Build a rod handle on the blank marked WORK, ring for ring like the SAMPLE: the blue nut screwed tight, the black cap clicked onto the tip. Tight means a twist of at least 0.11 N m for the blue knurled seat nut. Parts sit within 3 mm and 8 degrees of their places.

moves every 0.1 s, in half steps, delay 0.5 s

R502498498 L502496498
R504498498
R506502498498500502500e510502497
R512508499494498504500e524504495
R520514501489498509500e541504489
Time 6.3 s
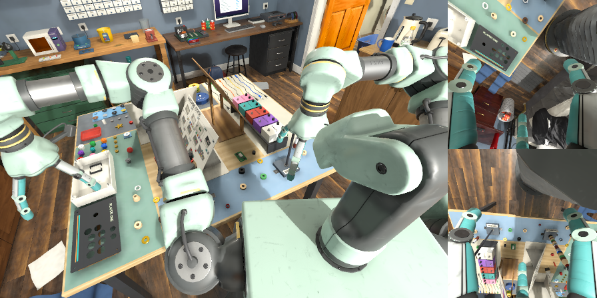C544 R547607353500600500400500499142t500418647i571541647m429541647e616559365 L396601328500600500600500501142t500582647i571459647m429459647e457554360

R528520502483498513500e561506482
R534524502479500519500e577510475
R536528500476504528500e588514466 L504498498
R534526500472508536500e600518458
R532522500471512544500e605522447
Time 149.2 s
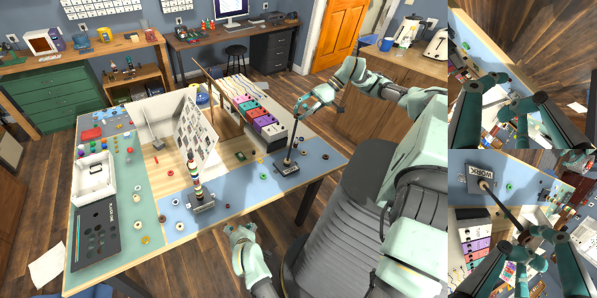C544 R574632433436575488426434487036t500529602i518512648m475511649e663624472 L506698340494576565507565425050t500471603i531483647m469482646e545647241

R502554500
R502570502e520568475
R502592502
R502608502
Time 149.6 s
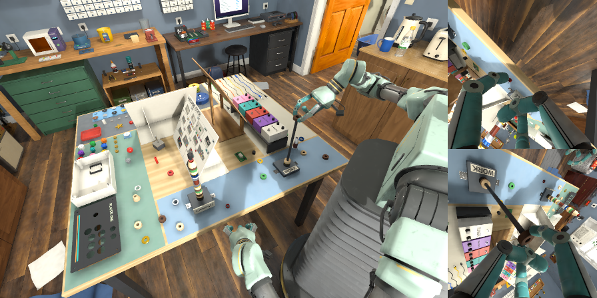C544 R574636432436577491425436484036t500529602i518512648m475511649e661625472 L505698340494576565507565425050t500471603i531483647m469482646e545647241

R502622502
R502624502
R502626502e542586439
R502624502e540580437
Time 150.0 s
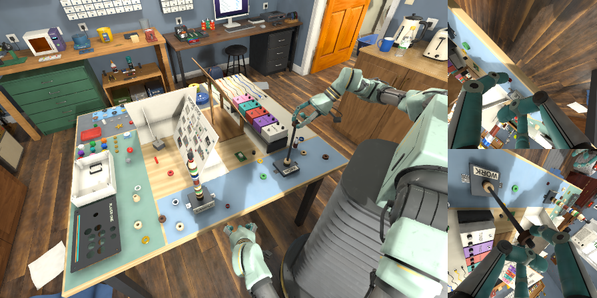C544 R574644432437577491425436483036t500529602i518512648m475511649e664631470 L506698340494576565507565425050t500471603i531483647m469482646e545647241

R502620500e536572440
R502612502e531560446
R502596502
R502576502
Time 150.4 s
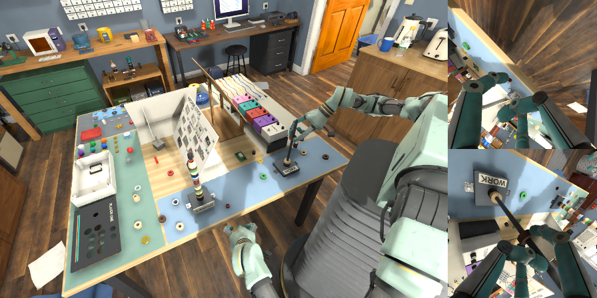C544 R574664432437577491425436484036t500529602i519512648m475511648e670646462 L506698340494576565507565425050t500471603i531483647m469482646e545647241

R502554502
R500538500
R500522500
hold
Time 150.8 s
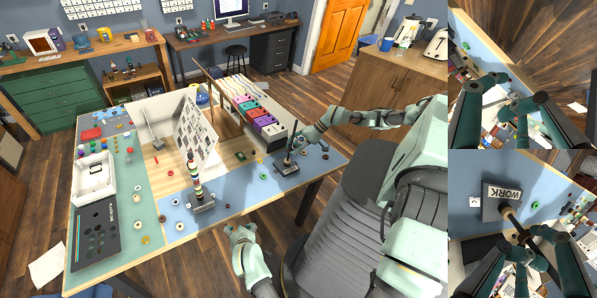C544 R574685432437577491425436484036t500529602i519512648m476511648e677659452 L506698340494576565507565425050t500471603i531483647m469482646e544647241

hold
hold
hold
Ri505503500m495503500
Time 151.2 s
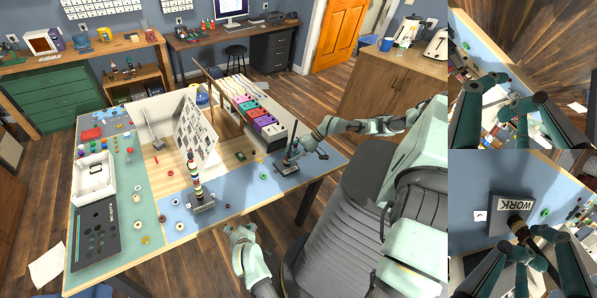C544 R573696432437577491425436483036t500529602i520512648m476511648e679664447 L506698340494576565507565425050t500471603i531483647m469482646e544647241

Ri504502499
Ri504502499m496503499
R502498500i505503500m495503500
Ri505503500m497503500
Ri505502499m498503499
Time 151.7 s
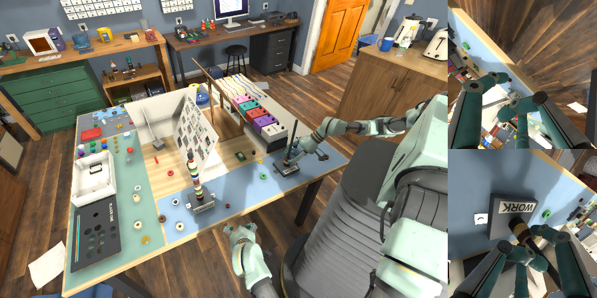C544 R573697432436577491425436484036t500529602i520512648m476511648e680664446 L506698340494576565507565425050t500471603i531483647m469482646e544647241

Ri505502499m499503499
hold
Ri502501500
hold
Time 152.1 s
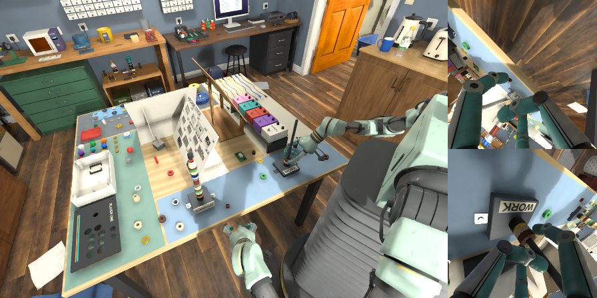C544 R573698433437577491425436484045t500529602i525516648m470514648e680664446 L505698340494576565507565425050t500471603i531483647m469482646e544647241

hold
R518494503 L482496503500498500500
R536490506 L460496506500494500500
R555488509 L431496512500492500500
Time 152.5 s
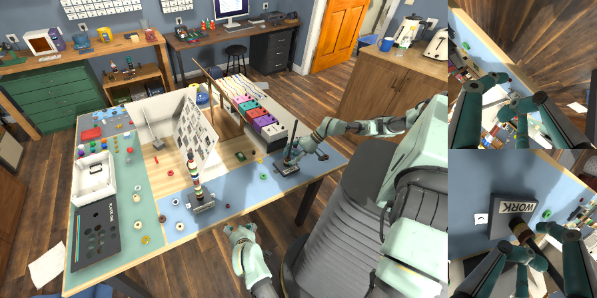C544 R573698433437577491425436484051t500529602i531518647m469518647e680664446 L505698340494576565507565425050t500471603i531483647m469482646e544647241

R561488508 L413498517500488500500
R559488508 L391498521500486502500
R549490509 L379498522500484500500e456524573
R530492504 L369496522500484502500
L367496522500484500500
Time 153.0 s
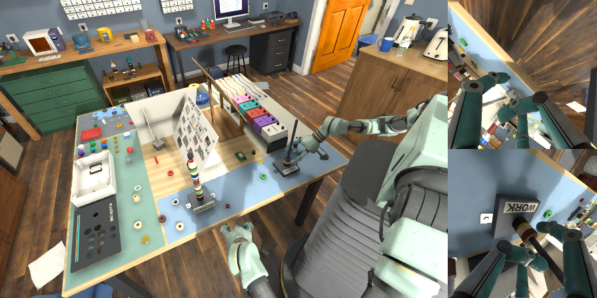C544 R577697433437577492425436484051t500529602i531518647m469518647e682663447 L501698340493576565509565425050t500471603i531483647m469482646e543647242

R506496500 L369500524500484502500
L373504524500482502500
L383506521500484502500
L399508518500486502500
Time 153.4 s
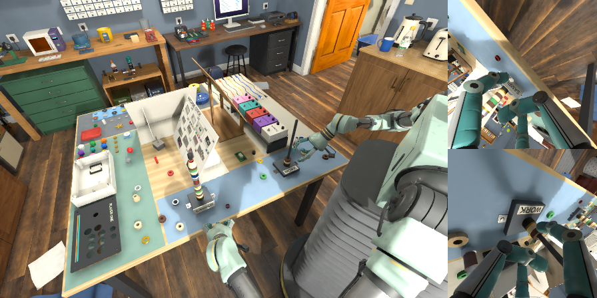C544 R586695435437577492425436484051t500529602i531518647m469518647e692658448 L482698344488576564515566426050t500471603i531483647m469482646e536650251

L425508513498490502500
L448506507498492502500
L470502504
L482500501500496500500
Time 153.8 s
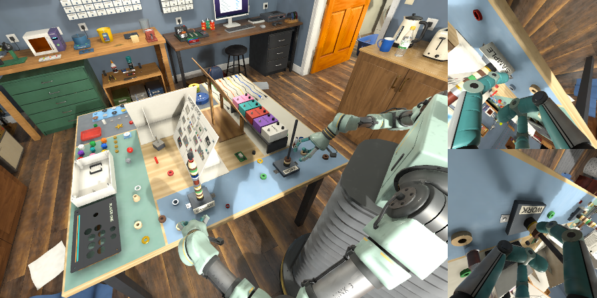C544 R587695435437577492425436484051t500529602i531518647m469518647e694656448 L459699348482575563521566428050t500471603i531483647m469482646e528652267

hold
L496498500500498500500
hold
hold
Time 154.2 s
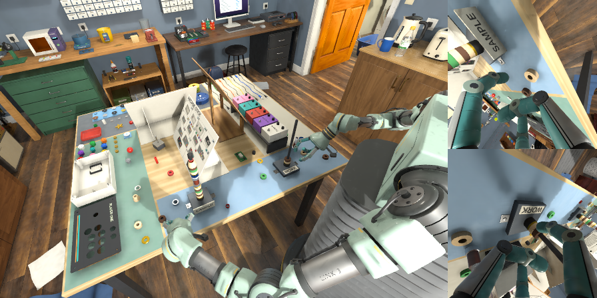C544 R587695435437577491425436484051t500529602i531518647m469518647e694656448 L445701350478575562525566429050t500471603i531483647m469482646e521651282

hold
L504516500
L506534498
L506548498
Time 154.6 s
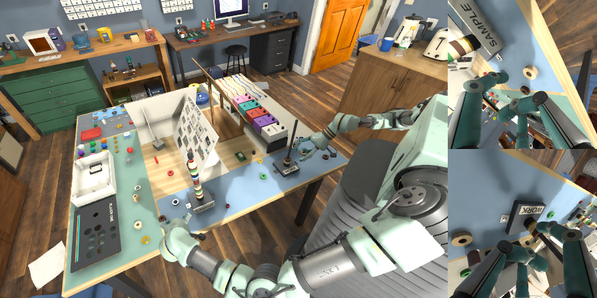C544 R587695435437577491425436484051t500529602i531518647m469518647e694656448 L444701350478576562526566429050t500471603i531483647m469482646e520650283

L504548498500498502500
L502538498
L502528498
L502512498
L502504500
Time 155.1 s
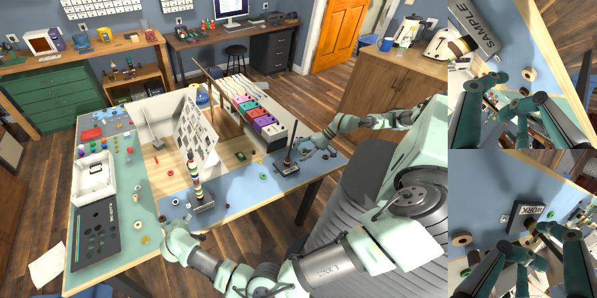C544 R587695435437577491425436484051t500529602i531518647m469518647e694656448 L444705351478576562526565429050t500471603i531483647m469482646e521652285

hold
hold
hold
hold
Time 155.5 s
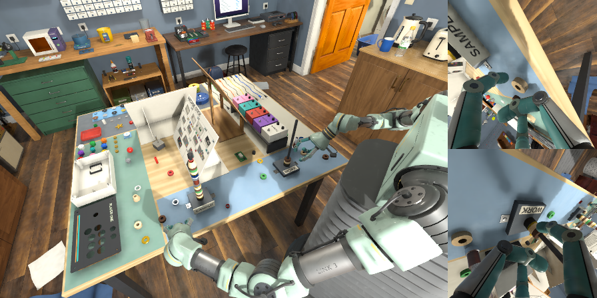C544 R587695435437577491425436484051t500529602i531518647m469518647e694656448 L444711350477575561526566429050t500471603i531483647m469482646e522654287

hold
hold
hold
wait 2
Li494503500m504502501
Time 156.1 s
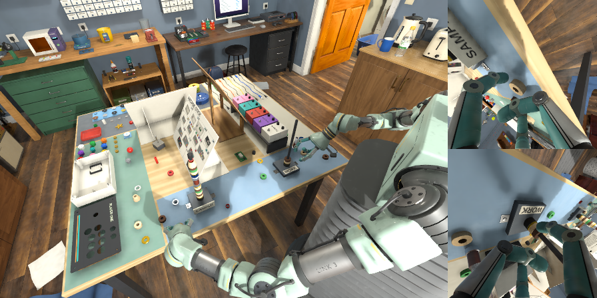C544 R587695435437577491425436484051t500529602i531518647m469518647e694656448 L444712350476575561526566429050t500471603i531483647m469482646e522654288

Li496502501
Li496502501m504502501
Li495503500m504502501
Li494503500m505503501
Li494503499m505503500
Li494503499m506504499
